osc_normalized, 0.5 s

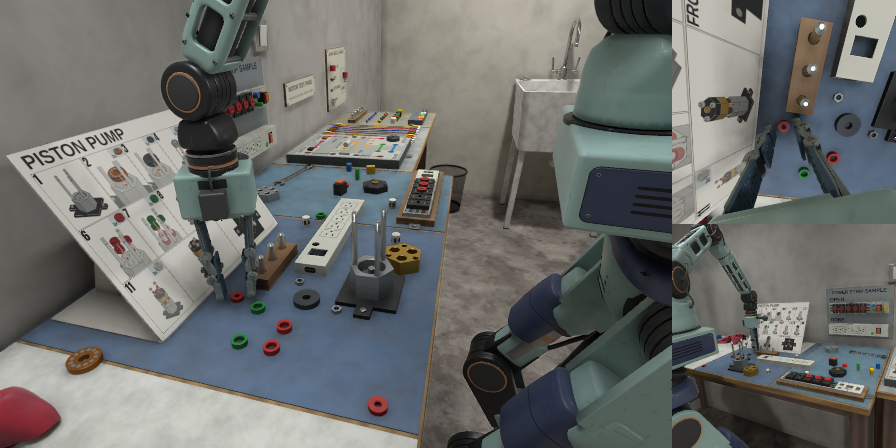R 510 193 29, -1 0 -100, -86 -51 1, 31. Base. Camera 158 589 368, 37 -82 -44, -92 -40 -3

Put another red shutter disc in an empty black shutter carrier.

[-0.002, 0.001, -0.034, 0.000, 0.000, 0.000, 0.81, 0.000, 0.000, 0.000]
